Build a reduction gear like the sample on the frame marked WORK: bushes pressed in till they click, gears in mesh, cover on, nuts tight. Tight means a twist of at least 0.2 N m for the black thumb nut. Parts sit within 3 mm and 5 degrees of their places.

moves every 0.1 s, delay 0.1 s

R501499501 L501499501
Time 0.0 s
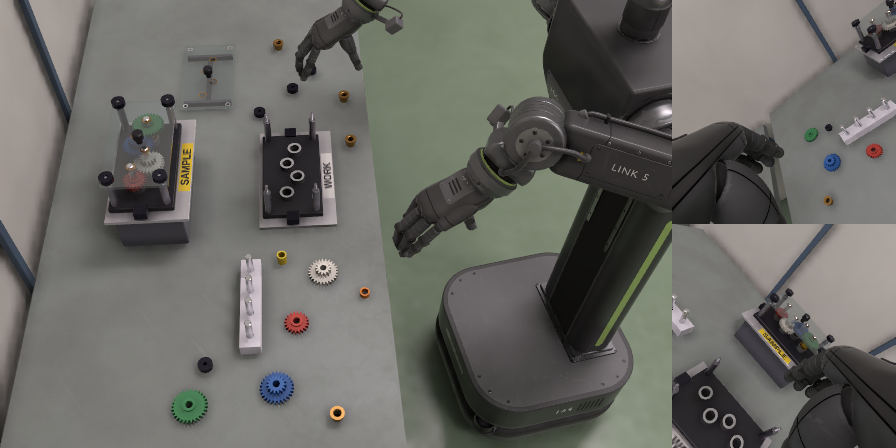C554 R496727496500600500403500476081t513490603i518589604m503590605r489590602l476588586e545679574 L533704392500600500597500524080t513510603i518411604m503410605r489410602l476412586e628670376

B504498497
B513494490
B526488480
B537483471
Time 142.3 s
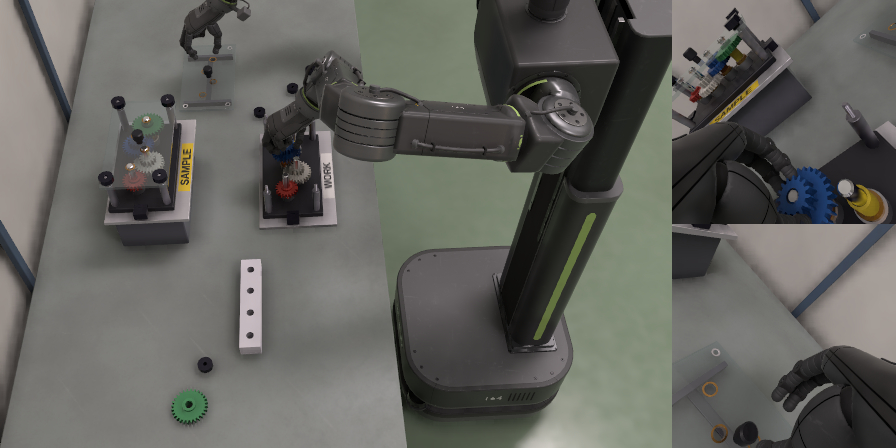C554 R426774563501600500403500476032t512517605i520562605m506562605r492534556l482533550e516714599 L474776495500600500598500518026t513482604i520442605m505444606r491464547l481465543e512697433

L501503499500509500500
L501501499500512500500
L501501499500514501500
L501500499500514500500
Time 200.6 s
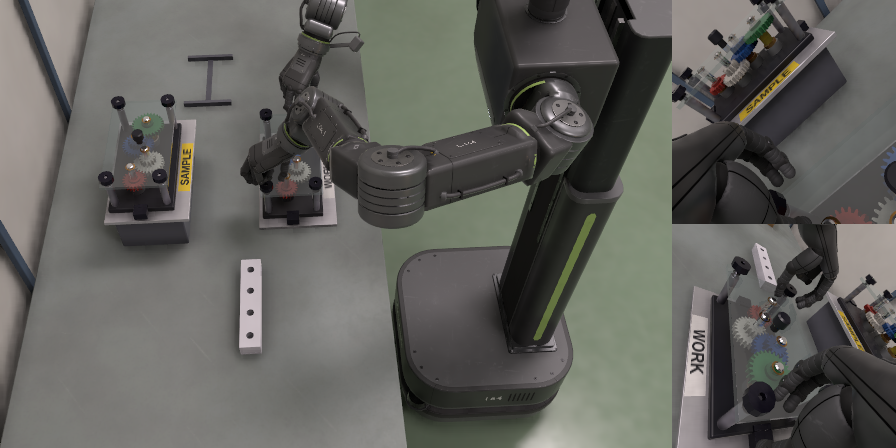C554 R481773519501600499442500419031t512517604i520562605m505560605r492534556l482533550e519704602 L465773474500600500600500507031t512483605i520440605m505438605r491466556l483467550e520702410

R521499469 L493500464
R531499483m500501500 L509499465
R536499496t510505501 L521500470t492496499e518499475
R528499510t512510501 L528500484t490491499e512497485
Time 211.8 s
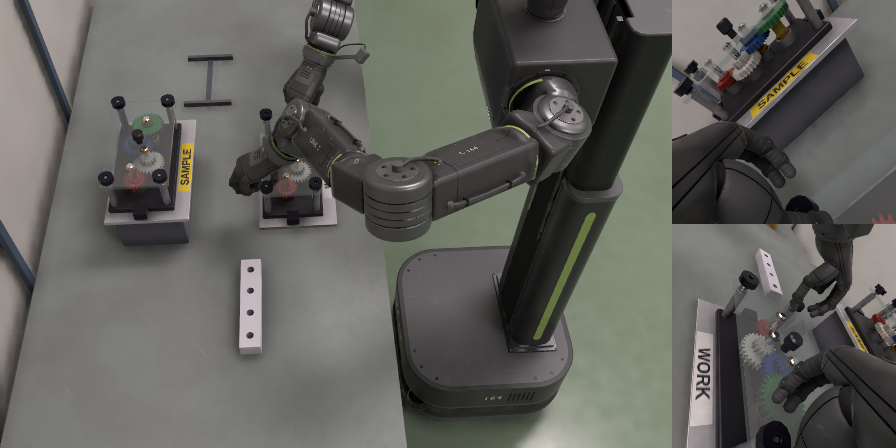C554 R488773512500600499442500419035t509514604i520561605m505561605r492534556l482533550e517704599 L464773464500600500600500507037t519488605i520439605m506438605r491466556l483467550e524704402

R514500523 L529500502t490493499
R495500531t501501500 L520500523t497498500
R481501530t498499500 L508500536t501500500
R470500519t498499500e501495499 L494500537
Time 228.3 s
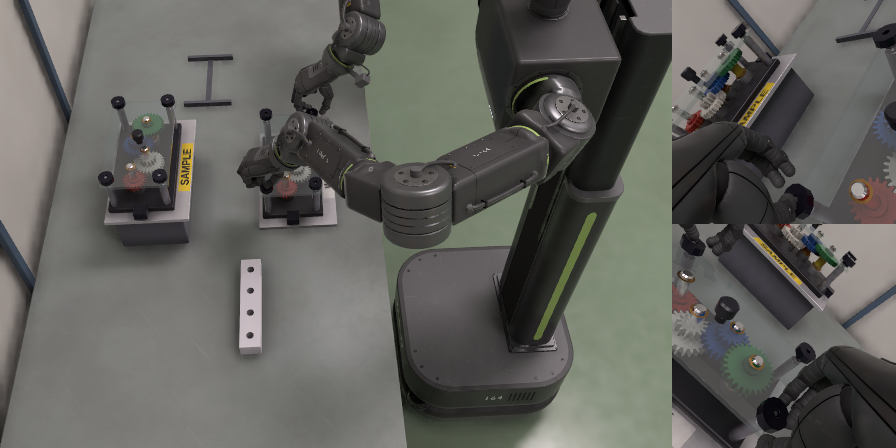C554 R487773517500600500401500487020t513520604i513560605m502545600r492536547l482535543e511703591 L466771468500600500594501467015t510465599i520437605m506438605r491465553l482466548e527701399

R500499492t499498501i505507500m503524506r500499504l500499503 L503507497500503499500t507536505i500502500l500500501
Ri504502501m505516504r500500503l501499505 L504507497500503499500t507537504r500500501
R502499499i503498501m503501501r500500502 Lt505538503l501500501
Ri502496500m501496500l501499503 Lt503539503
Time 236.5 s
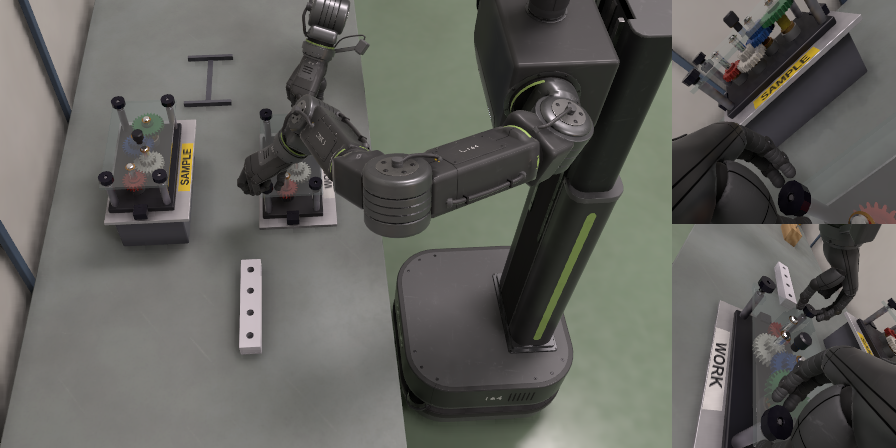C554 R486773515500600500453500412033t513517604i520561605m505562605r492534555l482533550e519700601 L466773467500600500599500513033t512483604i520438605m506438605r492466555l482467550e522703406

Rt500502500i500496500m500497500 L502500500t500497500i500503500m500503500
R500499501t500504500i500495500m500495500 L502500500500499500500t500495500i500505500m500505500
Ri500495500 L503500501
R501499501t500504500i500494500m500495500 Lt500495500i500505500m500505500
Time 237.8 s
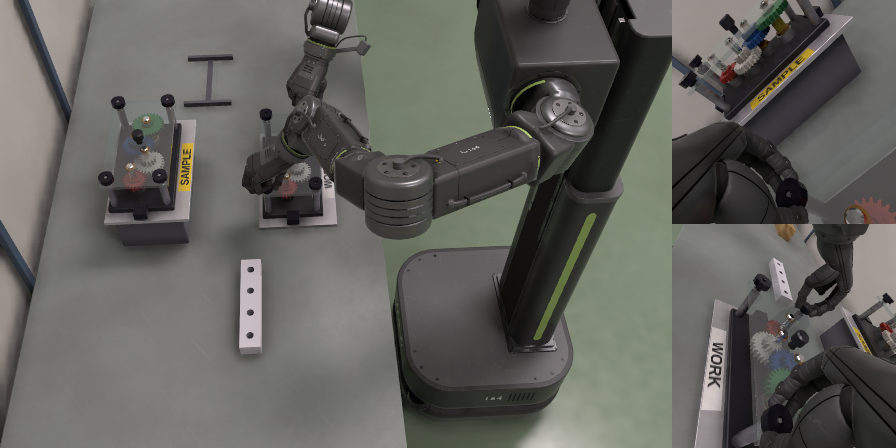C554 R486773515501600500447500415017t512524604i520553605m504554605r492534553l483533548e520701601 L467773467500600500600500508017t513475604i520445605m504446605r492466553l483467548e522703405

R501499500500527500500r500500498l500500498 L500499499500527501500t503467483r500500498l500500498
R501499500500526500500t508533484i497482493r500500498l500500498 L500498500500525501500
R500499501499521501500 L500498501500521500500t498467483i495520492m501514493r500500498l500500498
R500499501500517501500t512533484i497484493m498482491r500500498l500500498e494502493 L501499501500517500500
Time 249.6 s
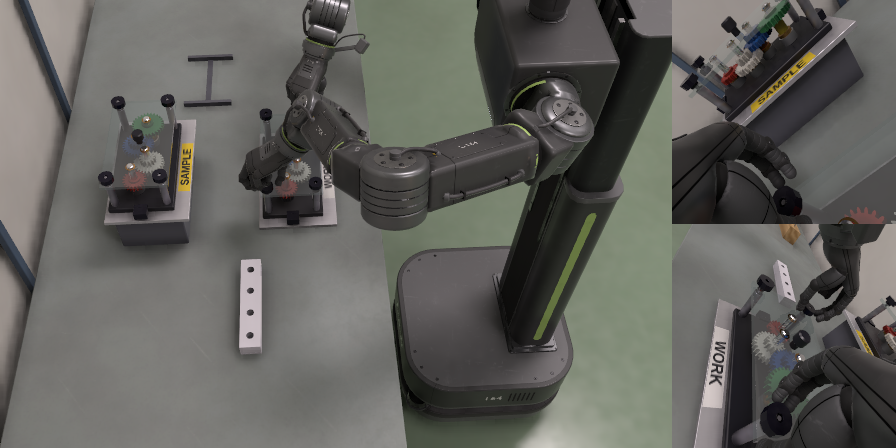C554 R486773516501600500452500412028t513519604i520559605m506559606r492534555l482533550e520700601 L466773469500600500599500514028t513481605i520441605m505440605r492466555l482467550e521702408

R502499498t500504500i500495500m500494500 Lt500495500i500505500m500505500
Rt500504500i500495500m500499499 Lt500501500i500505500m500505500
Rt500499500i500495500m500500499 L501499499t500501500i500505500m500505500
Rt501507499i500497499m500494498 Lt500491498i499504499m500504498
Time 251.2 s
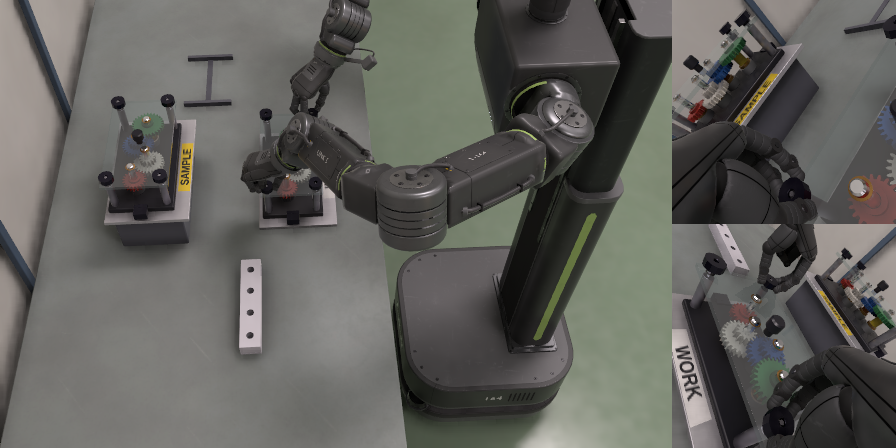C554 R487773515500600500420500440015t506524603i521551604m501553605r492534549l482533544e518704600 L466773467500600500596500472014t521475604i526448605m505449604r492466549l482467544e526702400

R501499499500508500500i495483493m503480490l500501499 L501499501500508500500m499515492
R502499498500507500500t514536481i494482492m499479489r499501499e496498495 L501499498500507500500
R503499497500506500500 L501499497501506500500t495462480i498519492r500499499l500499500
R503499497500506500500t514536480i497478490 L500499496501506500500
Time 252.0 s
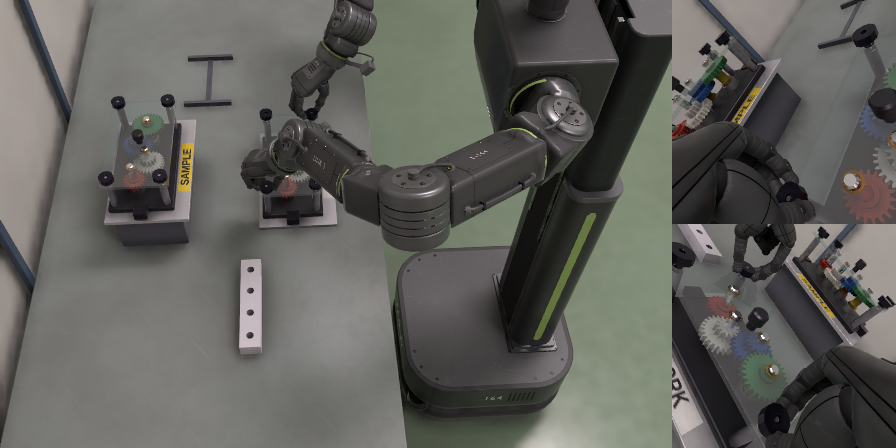C554 R486773516500600499411499454016t508525603i514555605m504551605r491535547l482535543e516705598 L466773468500600500590500457015t519475604i519448605m504448605r492464547l482465543e527702399

hold
R504499496500500500500i504477491m502488494
hold
Rm503490495 Lt491463479
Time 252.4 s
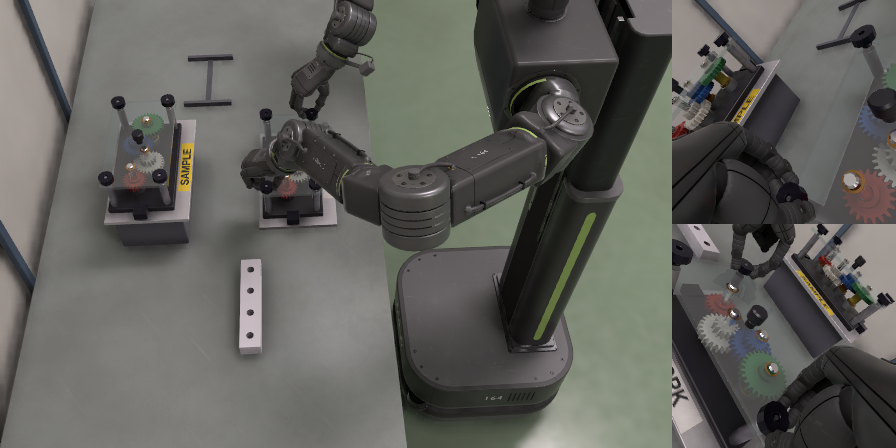C554 R486773516500600500411500455013t509526603i513555605m502548603r491536547l482535543e516704598 L466773468500600500590500456015t519475604i519448605m504448605r491464547l482465543e528702399

R503499495
Rt511528488i504480493m502491496 Lt494469485i499514494m500513494
Rt503510497i501494498m499496498 L501499496500501501500t496489497i500505498m500505498
R504499494500501499500t499500500i499501500m498500500 Lt501500500i500499500m500499500
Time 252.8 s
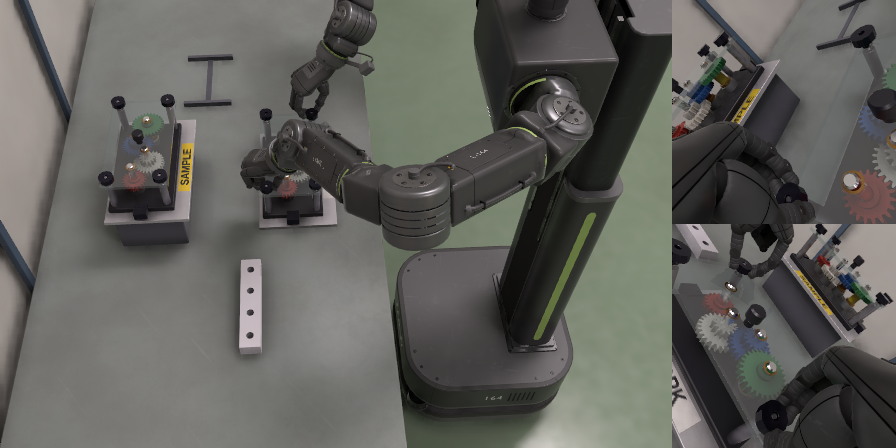C554 R486773517500600500411500455014t510526603i516555605m504548604r491536547l482535543e516704598 L466773468500600500590500456015t519476604i519448605m504448605r491464547l482465543e528702399

R504499494t499499500i497502500m498501500 L501500496500502500500t500501500i499498500
R504499495500502500500t500499500i499502500m499501500 L501500497500502500500t499501500i499498500m500498500
Rt502499500i499502500m500502500 L501500498500502500500t498502500i499499500m500498500
Rt503495500i500506500m500507500r500500501l500500501 Lt497506500i500496500m500494500r500501501l500500501
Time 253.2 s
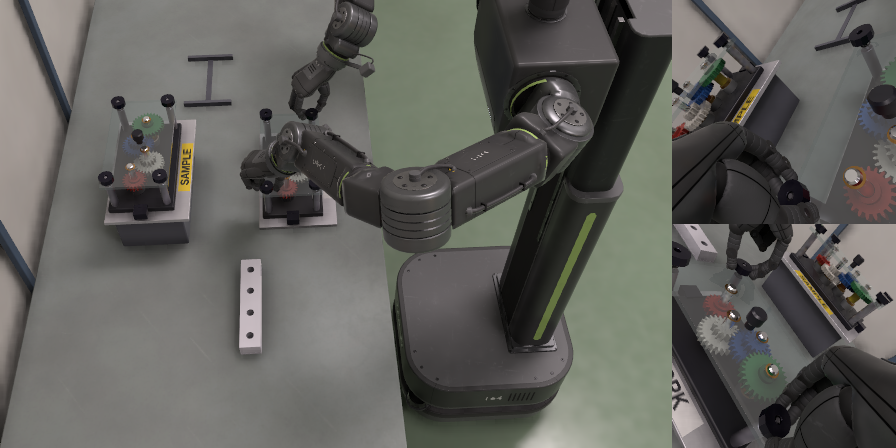C554 R486773515500600499410500457021t507522604i514558605m501552605r491536547l482535543e515705597 L466773467500600500589500454021t520479605i519444605m504445605r491464547l482465543e528702398

Rt505493500i503507500m502510500r500499504l500499504 Lt494507500i500493500m501492500l500501503
Rt505494501i503505500m504510500r500499503 Lt494505500i501492500m501494500r500502505l500501502
Rt503498501i504501500m503506500r500499505l500499502 Lt495501500i501496500r500501504l501502504
Ri503497500m502501500r500500503l501498503 Li501500500l500500503
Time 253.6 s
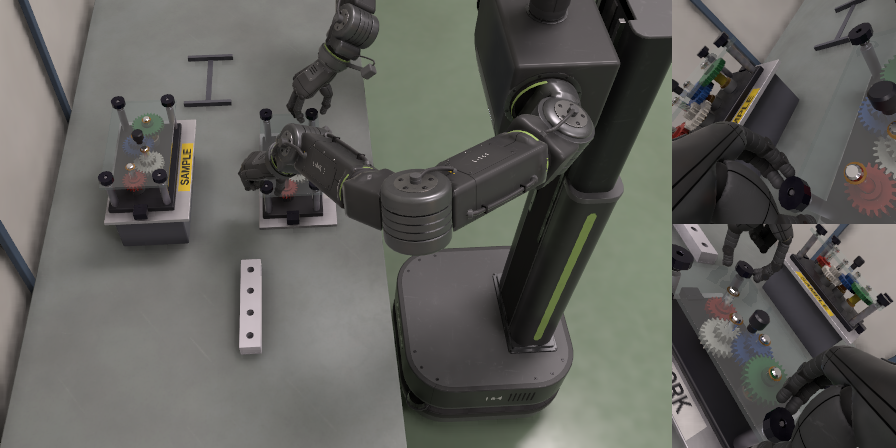C554 R487773515500600500410500457035t512516604i516564605m503562605r491535550l482534546e515705597 L466773467500600500588500453034t515484605i519437605m505438605r491466550l481466545e528702398

Ri503497500m501499500l501499503 Lr500500502
Ri502498500r500500502 Li500502500r500500502l500500501
L501499501l501500501
Rl500500501 Lr500500502
Rr500499501 Ll501500501
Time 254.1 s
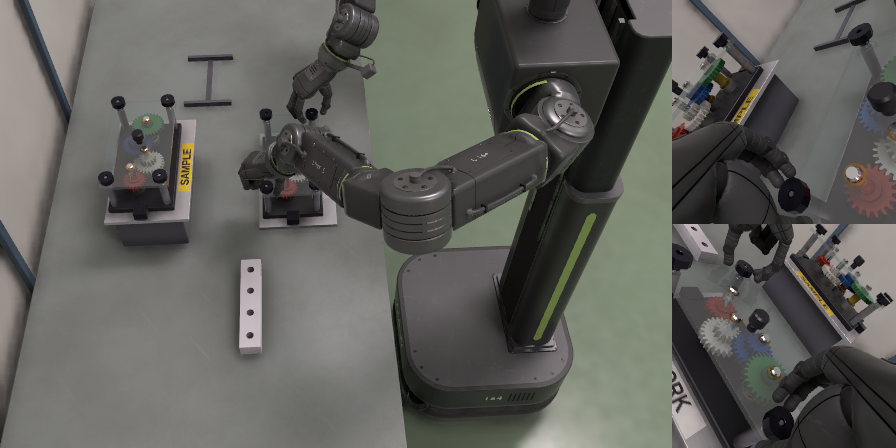C554 R487773515500600500410500457033t513516605i519562605m505562605r492535554l482533549e515705597 L466773467500600500588500453032t513483605i520438605m505438605r491466553l482467548e528702399

Lr500500502
hold
Ll500501501
hold
R501499500500491500500 L502499500500491500500
R501500500500474500500 L501499500500474500500e493500509
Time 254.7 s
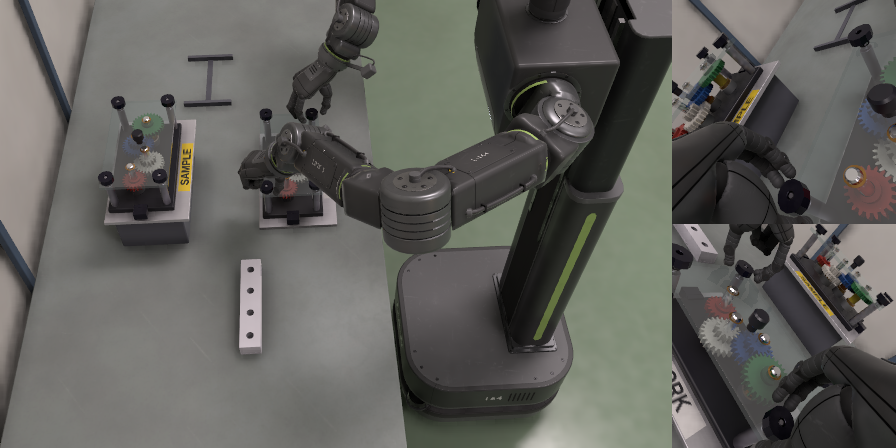C554 R487773515500600500410500457033t513516605i520562605m505562605r492534555l482532550e515705597 L466773467500600500589500454032t513483605i520439605m505438605r491466555l482467550e528702399

R501500501500459499500 L501499500500459500500
R501500502500449499500 L501499501500450500500
R500498501499456500500 L501499501500455501500
R499498500498472501500 L501499501499471501500
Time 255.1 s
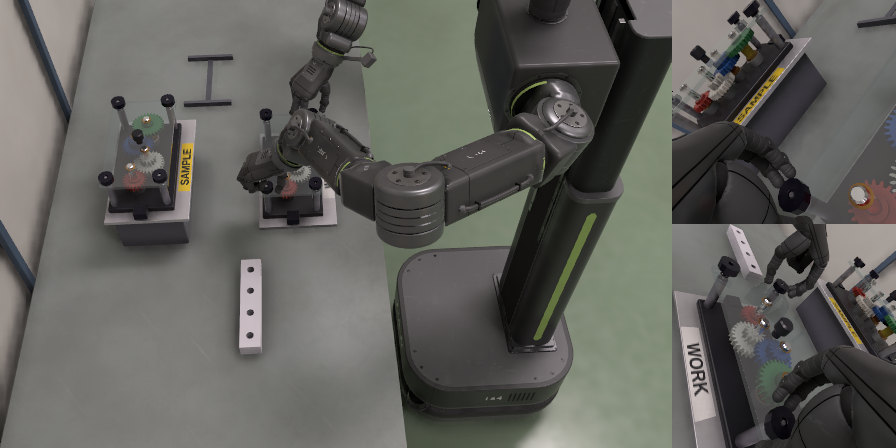C554 R487773515502600501432502427033t513516605i519562605m505562605r492534555l482532550e518702601 L466773467501600500599499488032t513483605i520439605m505438605r491466555l482467550e525702402

hold
hold
hold
hold
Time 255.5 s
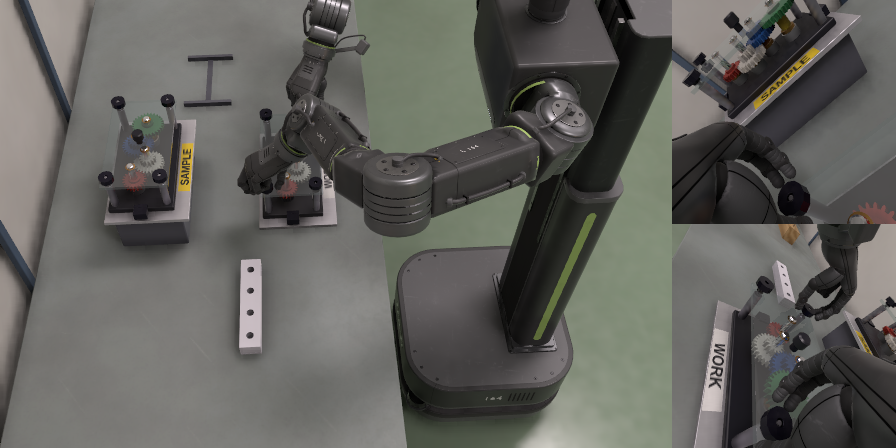C554 R486773515501600500452500412033t513516605i520562605m505562605r492534555l482532550e519700601 L466773467500600500599500514032t513483605i520439605m505438605r491466555l482467550e522703406

hold
hold
L501500499
hold
L501500499
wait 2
R501500501t500505500i500495500m500496500 L501499500500499500500t500495500i500505500m500505500
R500500501 L502499501e499497502
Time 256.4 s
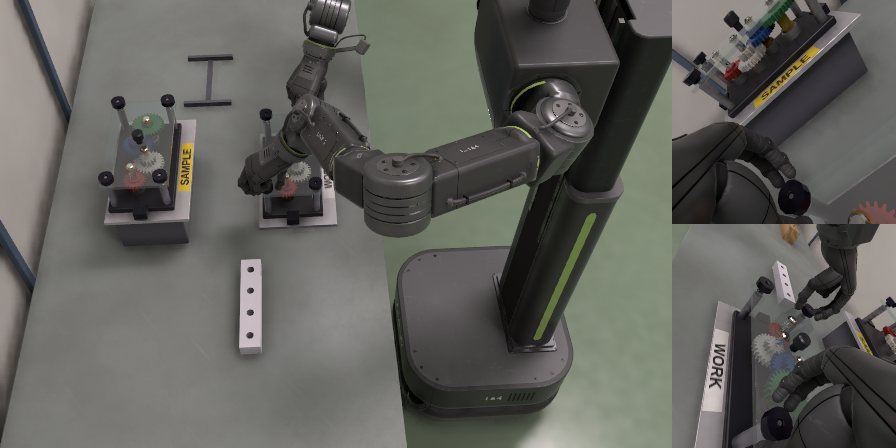C554 R486773515501600500452500412033t513516605i520562605m505562605r492534555l482532550e519700601 L466773467500600500599500514032t513483605i520439605m505438605r491466555l482467550e522703406

Rt500505500i500495500m500496500 Lt500495500i500505500e499497502
Rt500505500i500495500m500496500 Lt500495500i500506500m500505500
R501500500t500502500i500495500m500496500 Lt500498500i500505500m500505500
Rt499500500i500495500m500496501 Lt500501500i500501500
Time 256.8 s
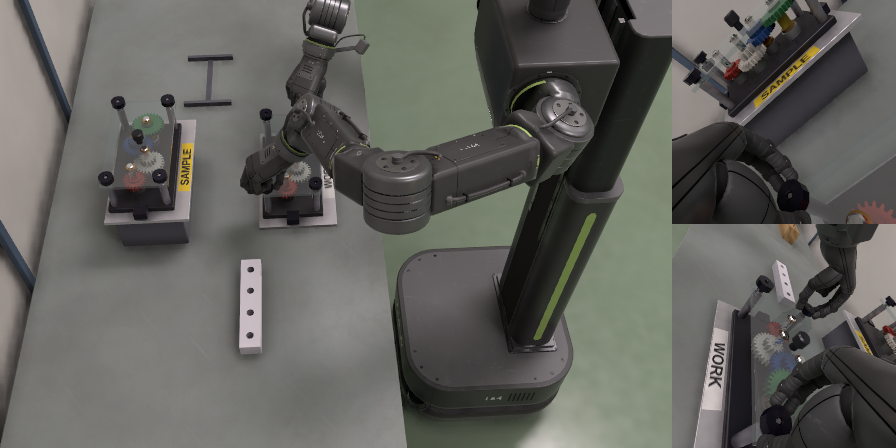C554 R486773515501600500452500412023t513521605i520556605m505558605r492534555l482532550e520700601 L467773467500600500599500514022t513479605i520444606m505444605r491466555l482467550e522702407

Ri500500499m500496500 Lt500494499i500504499m500502500
R501500500500501500500t501513496i499494498m500496498 L501500500500501500500t502481494i499509497m500506497r500500498l500499498
R502500501500506500500t502525491i498489496m500492495r500500498l500501498 L501500500500506500500t503471489i498515495m500511495l501500498
R502500500500512500500t503529489i498486496m500490495l501500498 L501499500500512500500t502477492i498512496m500509496r500500497
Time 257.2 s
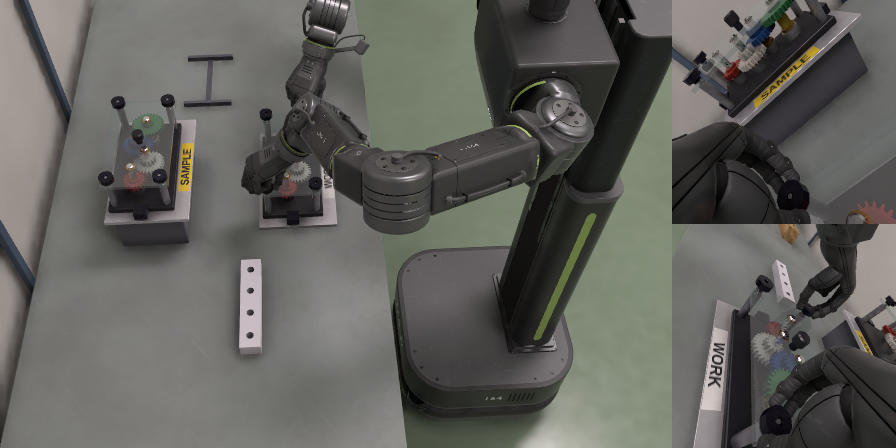C554 R486773515501600500451500413020t513522605i520554605m505555605r492534555l482532550e520700601 L466773467500600500599500514019t513477605i520446606m505446605r491466555l482467549e522702407

R502500500500519500500t502522492i499489496m500491496r500500497 L501499500501520500500t502477492i498512496l501500498
R501499499500525500500t503521493i498488496l501501498 L501499500501525500500m499509496r500500498
R501499499500527500500i498489496r500500498l501500498 L501499500501527501500t501475490i498514495m499510495r500500498l500500498e510499487
R501499500500526501500t506524491i498488496m499489495r500500498 L501499500500526501500t500472488i497516494m500511495r500500498l500500498
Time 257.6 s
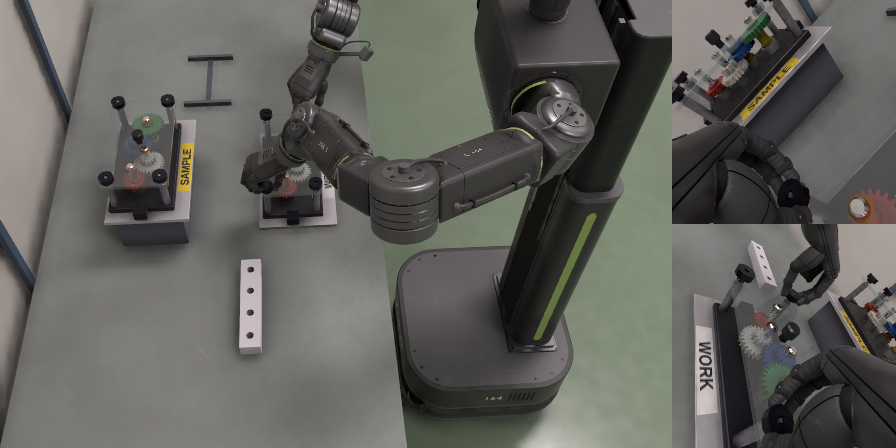C554 R486773515501600500431501428018t509524604i520553605m506555605r492534552l483533547e519703601 L466773467500600500599500488017t516477604i521446605m504448604r492466552l482467547e525702402

R500499500500522501500t508522493i498490497m499490496r500500498l500500498 L501499501500523500500t499469487i497517494m500511495r500500498
R500499501500519501500t510524491i498489496m499488495r500500498 L501499501500519500500t497470487r500500498l500499498
R500499501500516500500t512527489i497488495m499487494r500500498l500500498e494500493 L501499501500516500500t495470487i497518493r500499498
R500499501500514500500t513530487i497487495m499485494r500501498l500501498 L501499501500514500500i497519493r500499498l500499498
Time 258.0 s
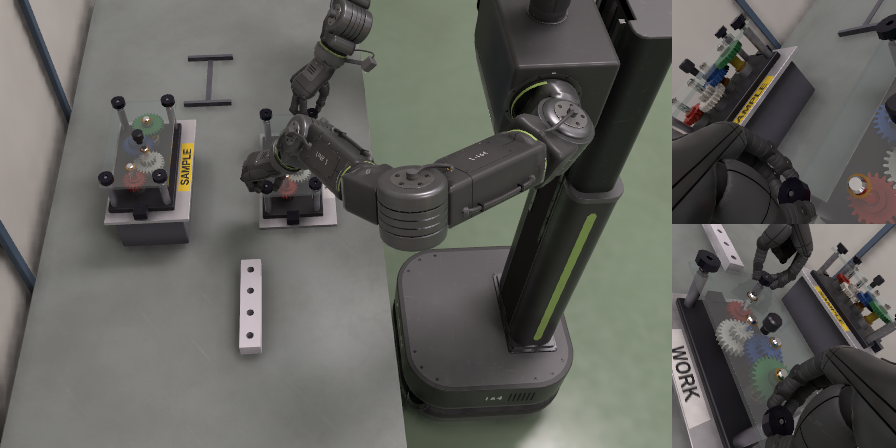C554 R486773515500600500416500446017t506524604i521552605m505556605r492534550l482533545e517705600 L466773467500600500594500466016t520475604i520445606m504449604r492466549l482466544e527702400

R500499501500512500500t514530487 L501499502500512500500t492471487
R500499501500511501500t515530486 L501499502500511500500
R501499501500510500500t516530487i496486495r500501499l500501499 L501499502500510500500t490471487m501509496r500499499l500499499
R502499500500510500500 L501499502500510500500
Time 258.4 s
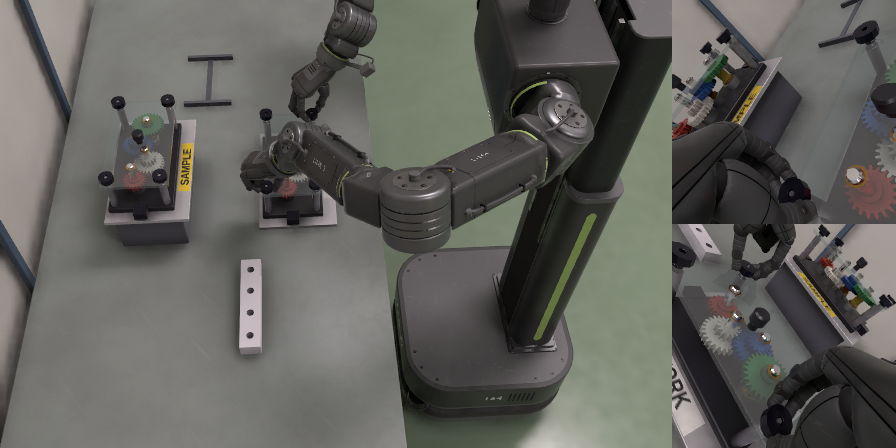C554 R486773515500600499410500456016t507524604i521552605m505553604r492535548l482534543e516705598 L466773467500600500589500455016t519476604i518445606m504450604r492466548l482466543e528701399

R502499499500508500500t517530486i497484494m500488494 L502499502500509500500
R502499500500507500500 L502499503500508500500
R502499499500507500500t518531486r499501499 L503499503500507500500t502473488i499520492m500506497r500499499
R503499499500506500500 L505499503500506500500t513480491i499519493m500509495e499497502
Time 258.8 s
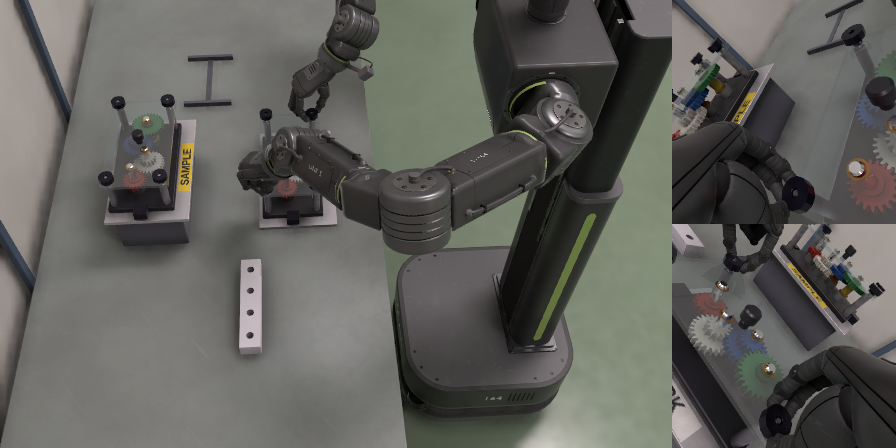C554 R486773516500600499407500464016t507524604i522552605m505553604r492535548l482535543e515706597 L465773467500600500585500447000t502462599i518447605m505454603r492465547l482465543e528701398

Rt519531485i495484493m499490495 L506499502500504500500t513486495m500509496
Lt511490496
R503499499500501500500 Lt511489495i498518493m499511495
hold
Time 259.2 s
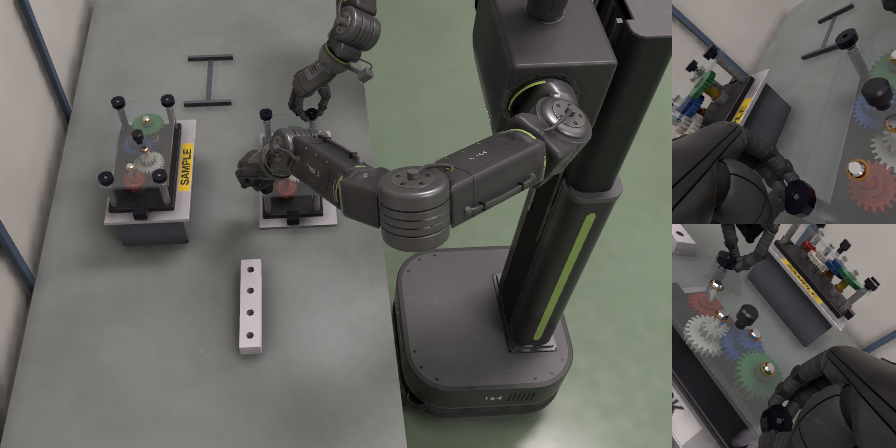C554 R486773515500600499405500468015t519525604i519552605m504553604r491536547l482535542e514706596 L465773467499600500582501443000t505455597i520448605m506452604r492464547l482465543e528700399

Rt491520491i499487495 Lt510489495i496519493m498513494
Rt490503500i499487495m501490496
Rt492500502i499488496
R505498502501501500500t491492506i500494498m500496499r500500501l500500501 L508500501500501499500t509499500i499510496m496506496r500501501l500500501
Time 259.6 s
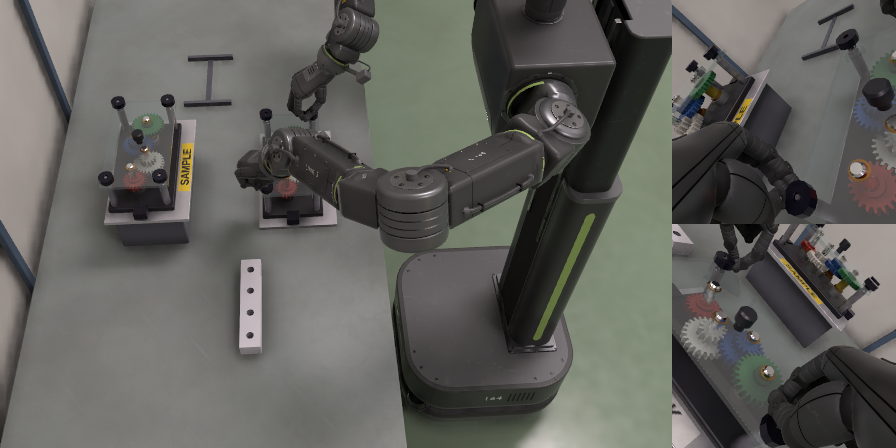C554 R485773515500600499405500469000t525549594i519549604m504550603r491536547l482535542e514706595 L465773467499600500582501443000t505455597i518450606m508452604r492464547l482465543e528700399

R506499502501502500500t489478509i501505500m500506501r500499503l501499505 L508500501500502499500t507516505i501497499m497496499r500501503l500501503
R506499502500502500500t490469510i501512501m500511502r500498507l501497505 L508500501500503499500t505527507i502490500m499488501r500501505l501502506
R505499502500502500500t490469510i501513501m501512502r500499505l501498506 Lt506530508i502489500m500488501r500501505l500502504
R505500503500502500500t488464509 L507500501499503500500t508535508i501491500m500491501r500501503
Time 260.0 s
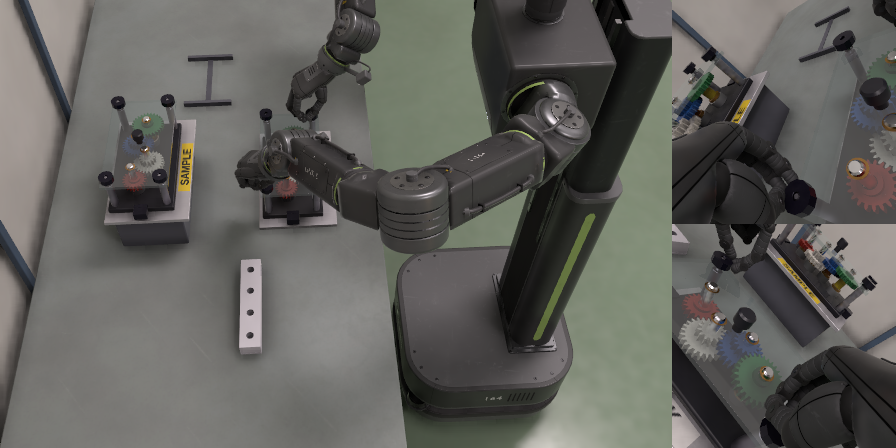C554 R485773514500600499404500471000t524544597i519556605m505557604r491534552l482533547e514706595 L465773467500600501581501441000t505456596i519444605m506445605r492465550l482466546e528700399

R505501505500502499500t486463507i500503500m501503500r500500502 Lt510538507i500496500r500500502l500500501
R504503506500503499500t484461505 L505505502499502499500t514537505r500500502l501500501
Rt490486500m500499500l500500501 L500503502500502499500t509517501i500501500r500500503l501500503
R499501500501502500500t499505500r500500501 L499501500500502500500t501496501r500500502l500500501
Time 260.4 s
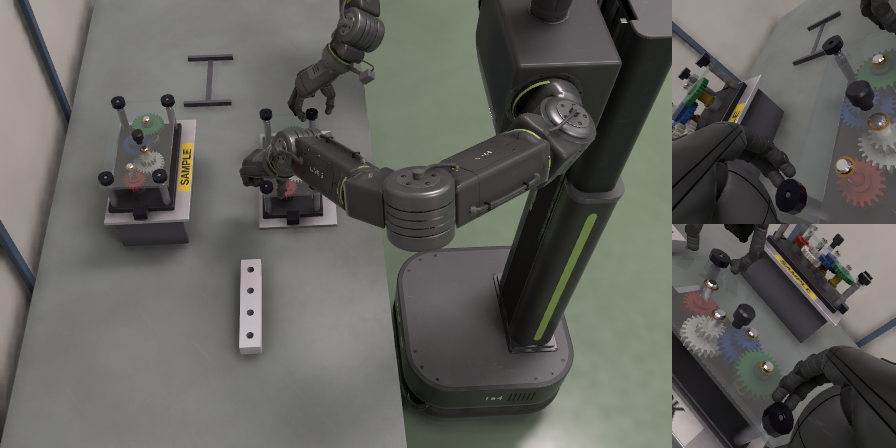C554 R487773516500600499403500474044t511506605i520562605m506562605r491534554l482532550e514706595 L467773468500600500579500439044t515495604i520438606m506438605r492466554l482467548e528700399

R500500498501502500500t503512500 L500500499500502500500t497488501l500500501
Lt496488500r500500501
Rt502506500 L502499500500501500500
hold
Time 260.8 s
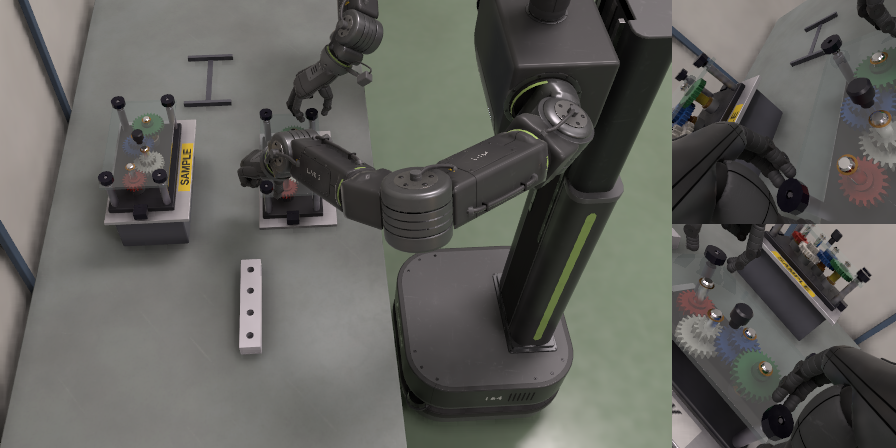C554 R486773515500600500403500476033t512516605i520561605m505561605r491534555l482532550e513706594 L466773467500600500578500437034t513485605i520438605m506438605r492466556l482467550e528701399

hold
Lt500499500
hold
R501499500500491500500 L501500500500490500500
R501499500500476500500e511496516 L502500500500475500500
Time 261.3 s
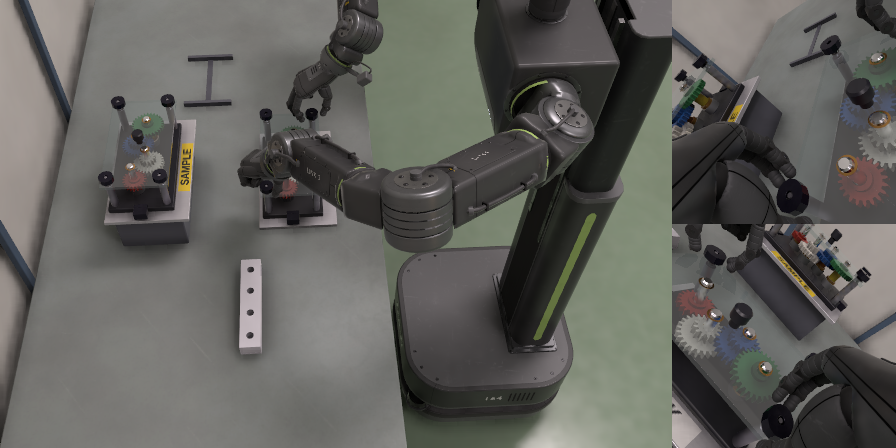C554 R486773515500600500403500476032t512517605i520561605m505561605r491534555l482532550e513706594 L466773467500600500578500437032t513483605i520438605m506438605r492466556l482467550e528701399

R501499501500463500500 L501499500500462500500
R501499501499457500500 L501499501500454501500
R501500501499454500500e514488514 L500499501500451501500
R501500501499453500500 L500499501500450501500
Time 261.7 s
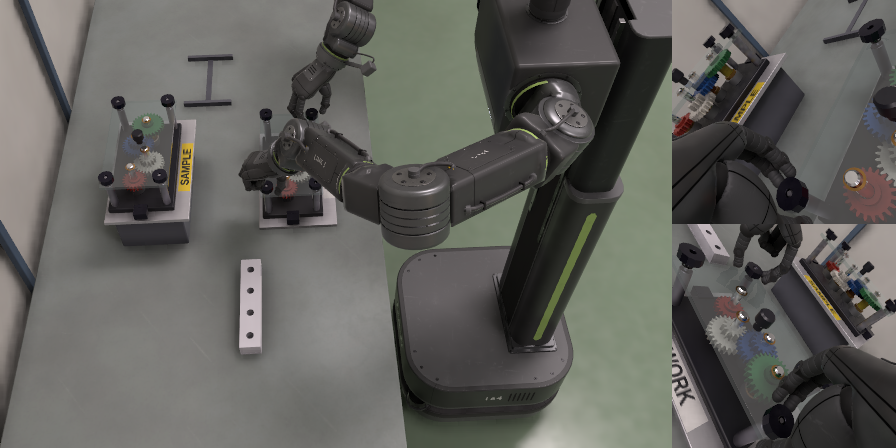C554 R487773515501600501416501445032t513517605i520561605m505561605r491534555l482532550e517705599 L467773467501600500594499467032t513483605i520439605m506438605r492466556l482467550e527701400

R500499500499463501500m500501500 L500499500500460501500e484499523
R499499500499477501500 L501499500499475501500
L501499500499489501500
hold
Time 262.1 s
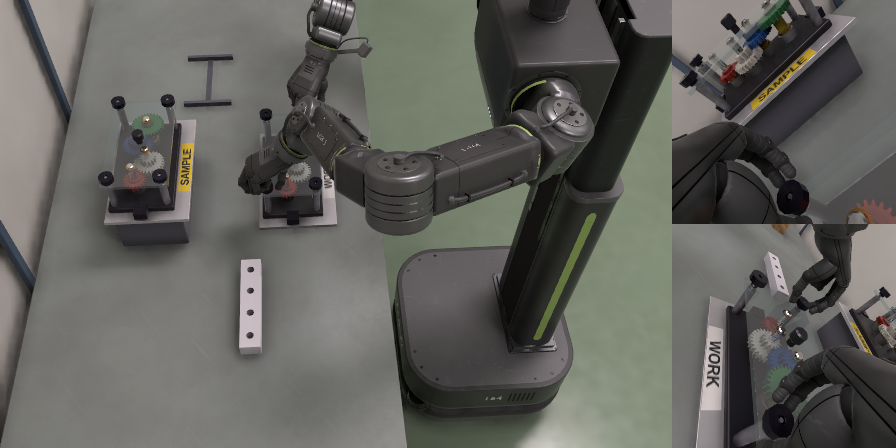C554 R486773515500600500449500414032t513517605i520561605m505562605r491534555l482532550e519700601 L466773467500600500599500515032t513483605i520439605m506438605r492466556l482467550e521701407

hold
hold
R502499499t500504500i500497500m500497500 Lt500497500i500504500m500504500
R502499499500501500500t500506500i500495500m500495500 L502500500t500495500i500505500m500506500
